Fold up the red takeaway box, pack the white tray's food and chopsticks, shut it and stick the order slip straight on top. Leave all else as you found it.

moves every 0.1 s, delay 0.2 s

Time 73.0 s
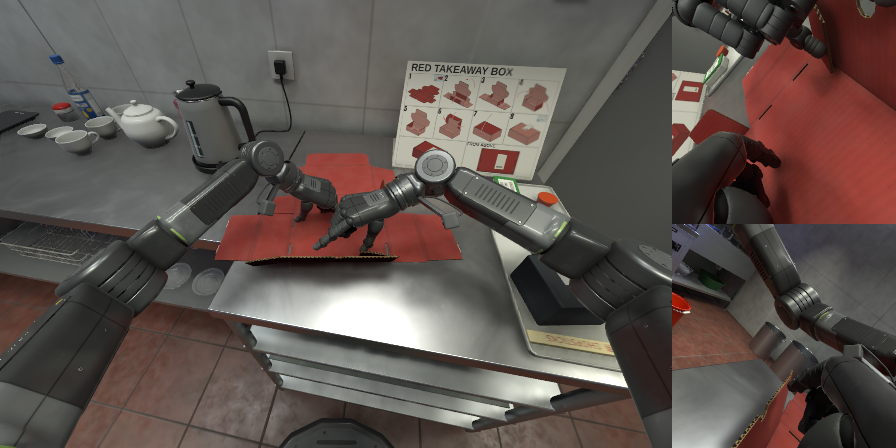C546 R502601330456589486415454473067t516492623i516604624m506544575r490540566l479539560e596574292 L490616364504598519400503502075t515517619i516397624m506456575r490460566l478461560e418582299 E500538

hold
hold
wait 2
R501499501t501502502i500499500
R504497510500504500500t500512502i500494501
R507494520500509500500t500514497i500489500
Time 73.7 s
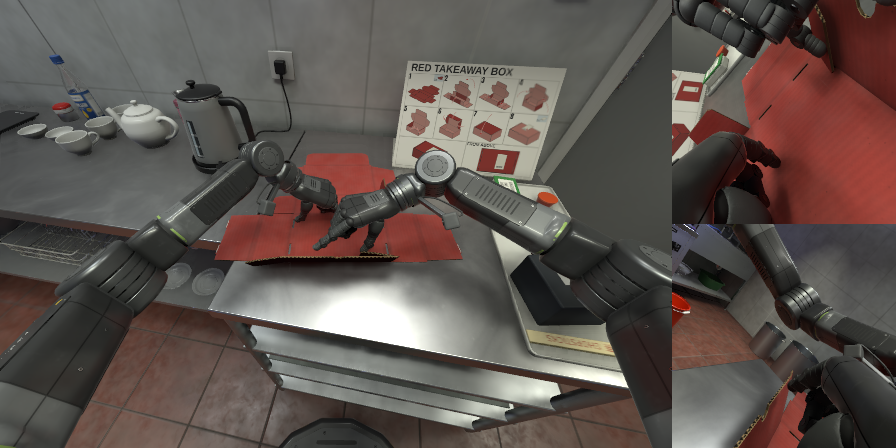C546 R502601330456589486415454473067t516492623i516604624m506544575r490540566l479539560e596574292 L490616364504598519400503502075t515517619i516397624m506456575r490460566l478461560e418582299 E500538

R511493524500513500500t499512494i499491499
R514494523500514500500t499509489 Li502512503
R518495520500514500500t501510486i500493490
R522495518500515500500t501505491i501489483e518493489
R524497514500515500500t500503495i501491486
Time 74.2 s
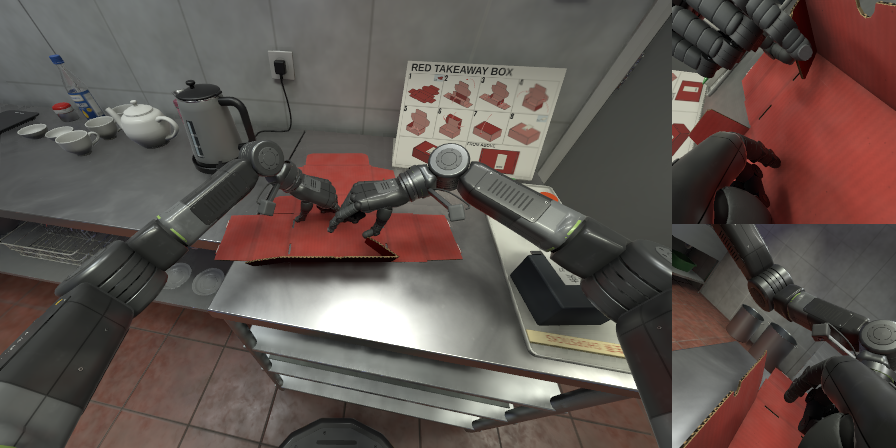C546 R507599340455589494412454488041t515510616i515589625m506544575r490540567l479539560e598573291 L490616364504598519400503502075t515517619i515397624m506456575r490460566l478461560e418582299 E500538

R526498510500514500500t500507497i500497503m500500499r500500499l500500499
R528501505500513499500t501514495i500491504m500500497r500500497l500500497
R530503503500512498500t502517494i502483499l501500497
R533507505500506496500t501512497i502485494m500500497r500500497
R536510508500500493500t501504499i501494497m500500497r500500497l501501497e508494494
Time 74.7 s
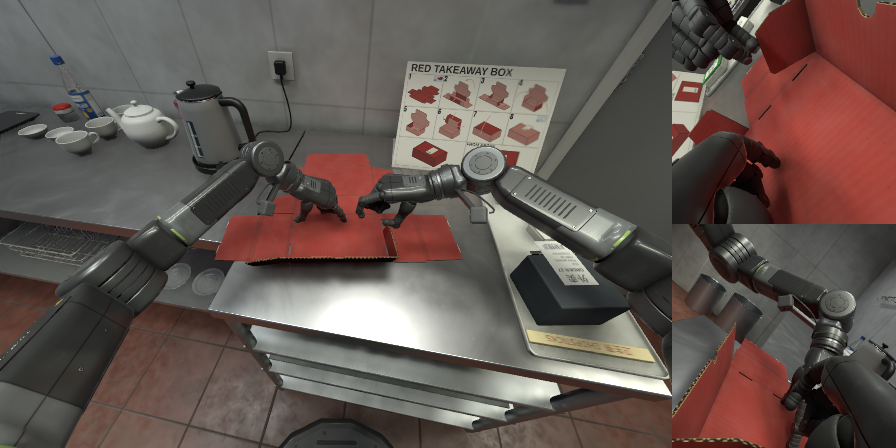C546 R520598346455589505411455510019t516525606i516573615m506544573r490540564l479539558e608571284 L490616364504598519400503502075t515517619i515397624m506456575r490460566l478461560e418582299 E500538

R537512510499496491500t500490503i499508496m500500502r500500502l500500502e502492500
R538512510499495491500t499484503i498515496m500500502r500500502l500500502e500493502
R538512509499494491500i499512497m500500504r500500503e498495504 Li503512503
R538512509499495490500r500500502l500500502e497495505
R535512508499496489500e497494505
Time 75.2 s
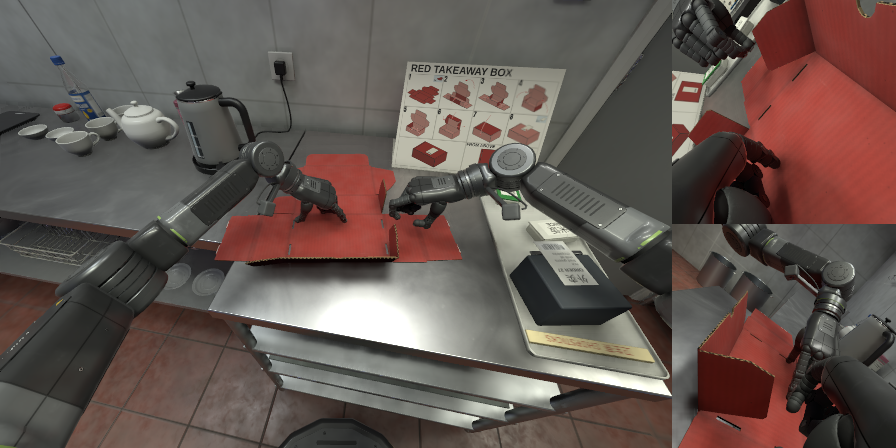C546 R540604350466594503406466509023t516521606i516574608m506544572r490540564l479539558e612569281 L490616364504598519400503502075t515517619i515397624m506456575r490460566l478461560e418582299 E500538

R534512507499496488500t500499500e497493504
R532513504499497487500e499493503
R531513503500498486500e500493502
R530513502500498486500e500493501
R527512502500498486500
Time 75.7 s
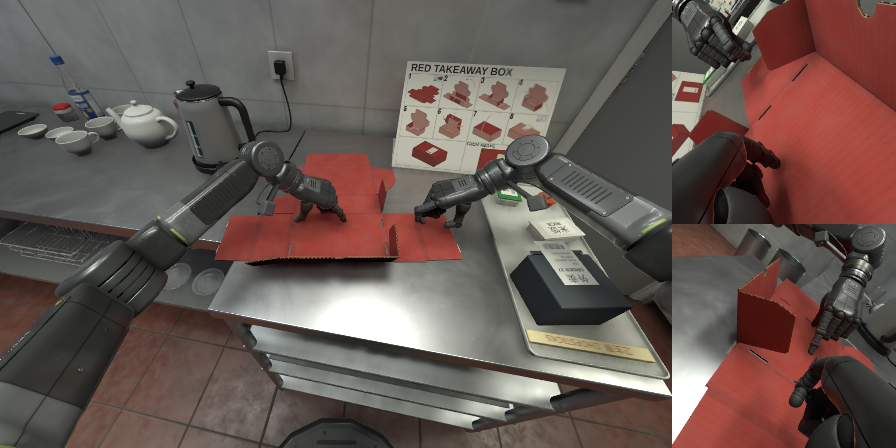C546 R558611352485599500401485503029t516517607i516577607m506544574r490540566l479539560e611566282 L490616364504598519400503502075t515517619i515397624m506456575r490460566l478461560e418582299 E500538

R517507501 Li503511503
R506503500500499496500
hold
Li504511503
hold
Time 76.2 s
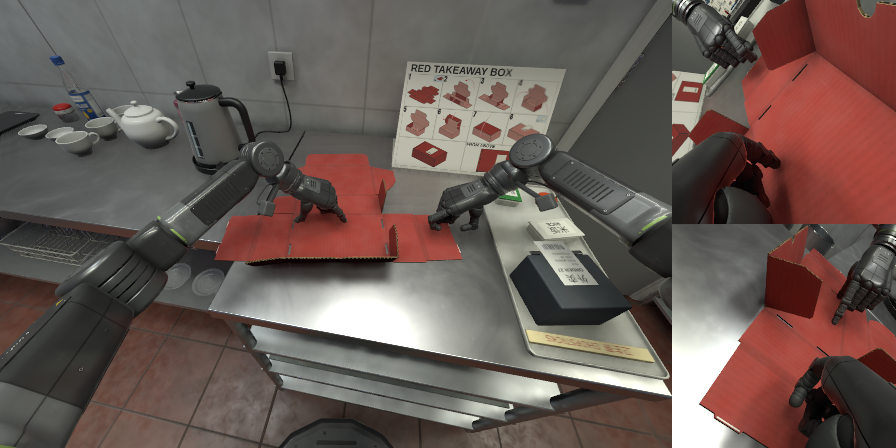C546 R568615353499600500400499500029t516517607i516577607m506544574r490540566l479539560e611564283 L490616364504598519400503502075t515517619i515397624m506456575r490460566l478461560e418582299 E500538

R499499500
hold
hold
hold
hold
hold
hold
hold
hold
hold
hold
Li503511503
hold
hold
Lt502499501
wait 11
Ri504494503
Li502511503
Ri504489496
Ri503489496
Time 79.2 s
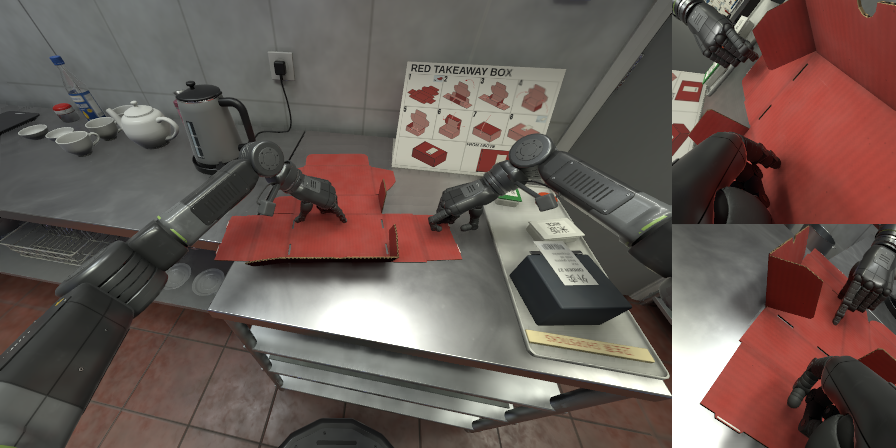C546 R568615353499600500400499500027t516517607i519574609m506544574r490540566l479539560e611564283 L490616364504598519400503502075t515517620i515397625m506456575r490460566l478461560e418582299 E500538

Ri502489495
Ri501490494
Ri500491494 Li503510502
Ri499491493
Ri499492493 Li503509502
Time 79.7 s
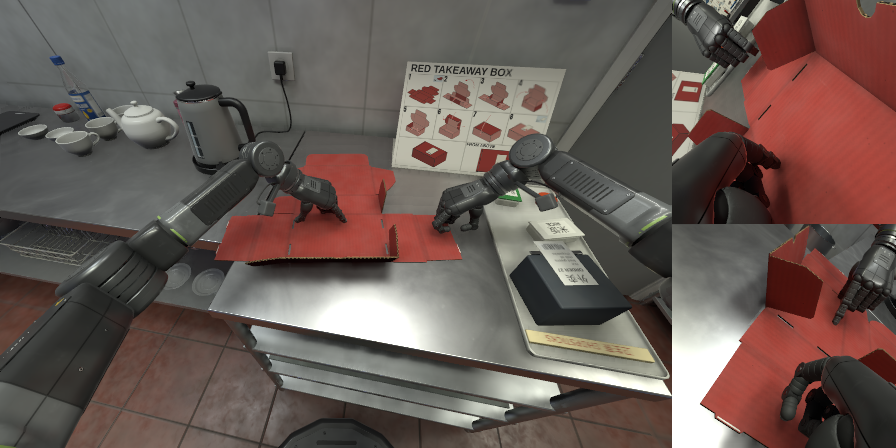C546 R568615353499600500400499500020t516517607i522559603m506544574r490540566l479539560e611564283 L490616364504598519400503502075t515517620i515398625m506456575r490460566l478461560e418582299 E500538

Ri499493492 Li503510503
Ri499493492 Li503511503
Ri499494492 Li503512503
Ri499495492
Ri500495491
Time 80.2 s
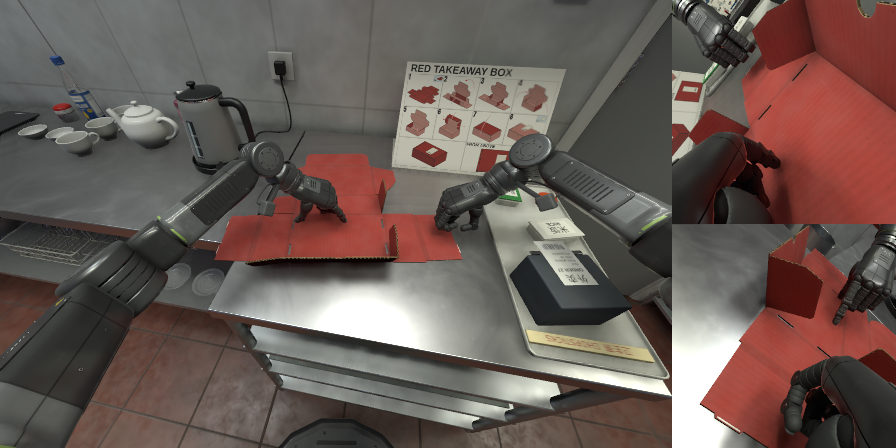C546 R568615353499600500400499500013t516517607i521545590m506544574r490540566l479539560e611564283 L490616364504598519400503502075t515517620i515397624m506456575r490460566l478461560e418582299 E500538

Ri500496491
R498503500i500496492
R496509500i499496493
R495514500
R495515500
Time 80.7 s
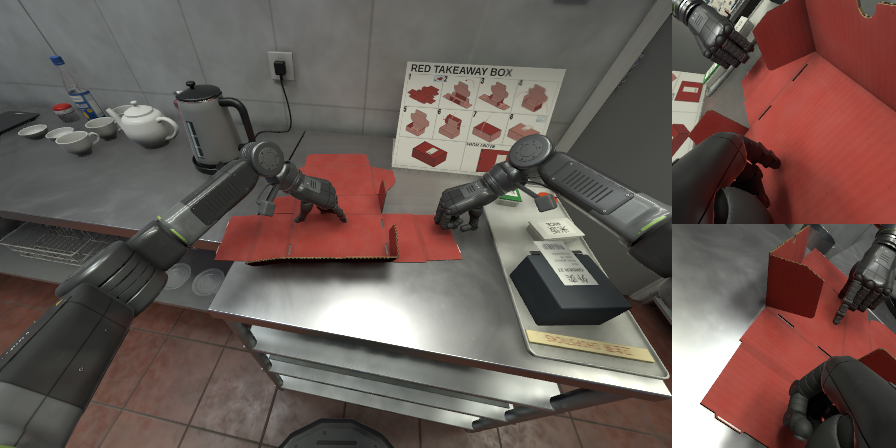C546 R568616353499600500400499500009t516517607i520537576m506544574r490540566l479539560e611564283 L490616364504598519400503502075t515517619i515397625m506456575r490460566l478461560e418582299 E500538

R494511500
R492506500
R489505499
R488505499
R490505499 Li504511503
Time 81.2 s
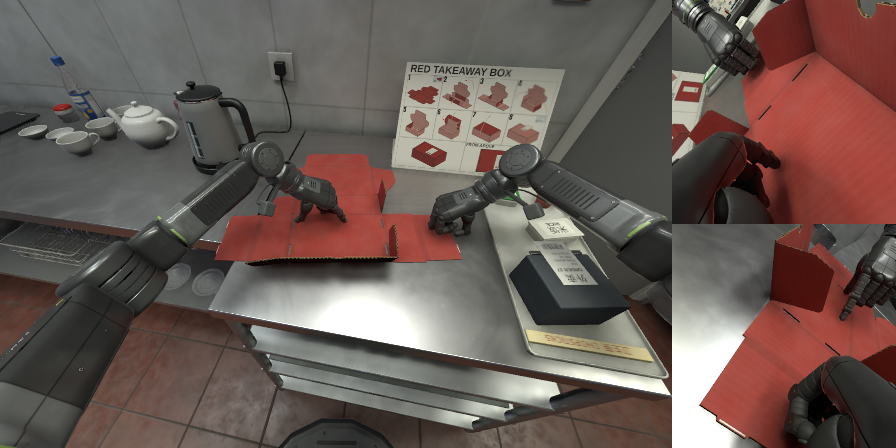C546 R565620353500600500400500500008t516517607i519535573m506544574r490540566l479539560e610566284 L490616365504598519400503502075t515517619i515397625m506456575r490460566l478461560e418583300 E500538

hold
R494504499 Lt503499501
R494501499
R494498499
R494494499
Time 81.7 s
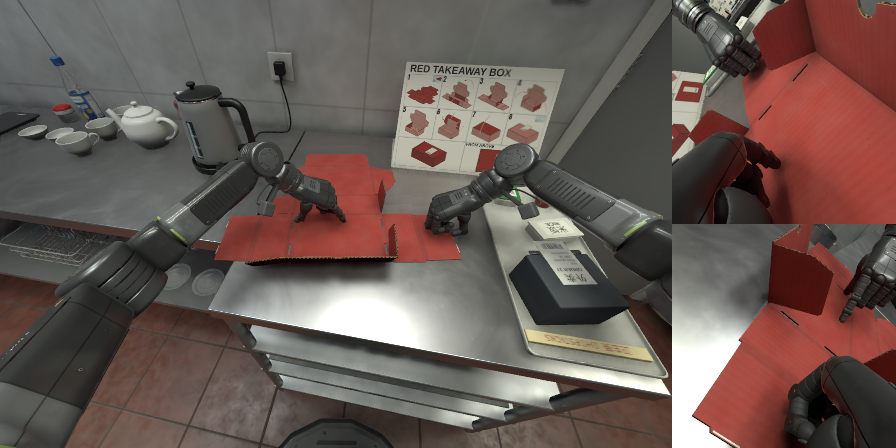C546 R563620353500600500400500501010t516515607i519535573m506544574r490540566l479539560e609566284 L490616365504598519400503502076t515518619i515398625m506456575r490460566l478461560e418583300 E500538

R493489500
R492482500
R489478500
R486478499500500500500e500489502
R484480499
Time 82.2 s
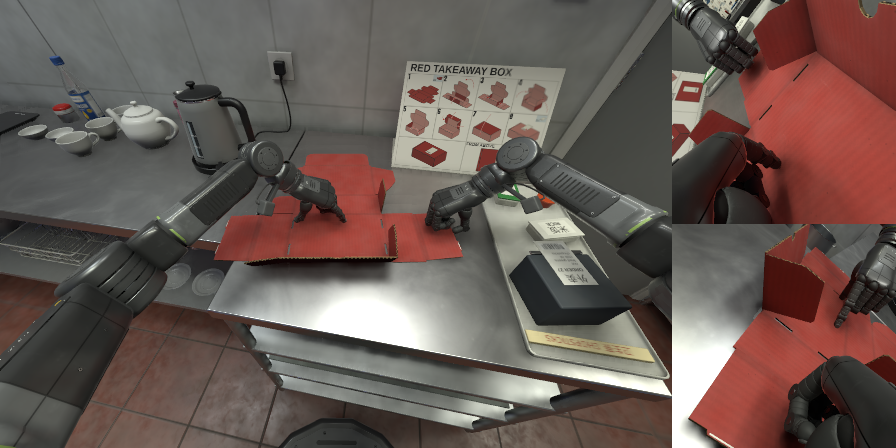C546 R562616353500600500400500500012t517513608i519535573m506544574r490540566l479539560e609565284 L489616364504598519400503502076t515518620i516398625m506456575r490460566l478461560e417582299 E500538

R482482499
R489486500
R494491500
R504499500
R514507500 Li503511503
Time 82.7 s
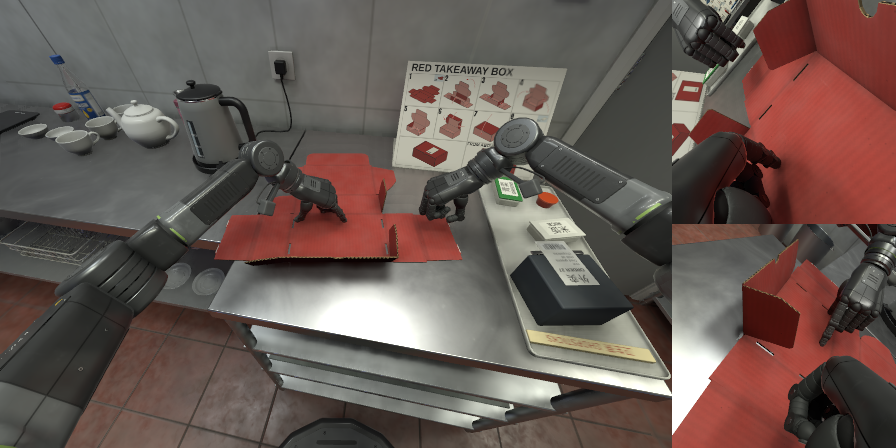C546 R556607353500600500400500500008t516516607i519535573m506544574r490540566l479539560e609561285 L490616364504598519400503502076t515518620i516397625m506456575r490460566l478461560e418582299 E500538

R521514500500500501500
R521517500500500504500
R517520500500500507500
R511524500500500510500
R505521500500500510500 Li502510502
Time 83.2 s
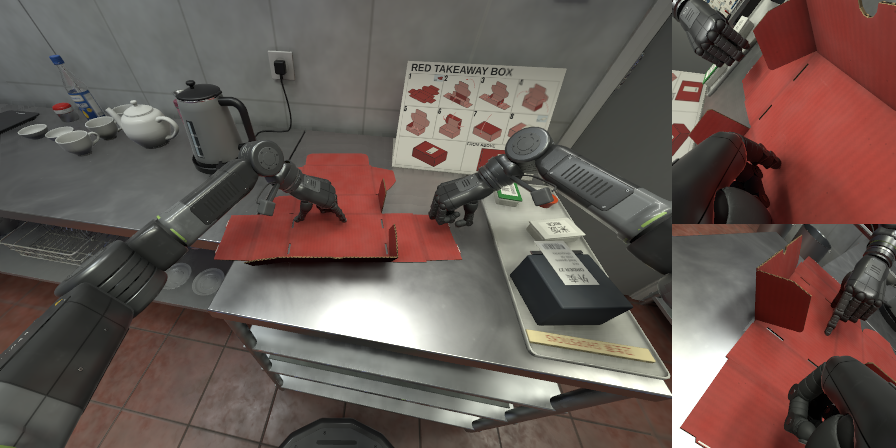C546 R563611353498600500400498500008t516516607i519535573m506544574r490540566l479539560e611563283 L490616364504598519400503502076t515518620i516398625m506456575r490460566l478461560e418582299 E500538

R501511500
R499503500
hold
Li503511503
hold
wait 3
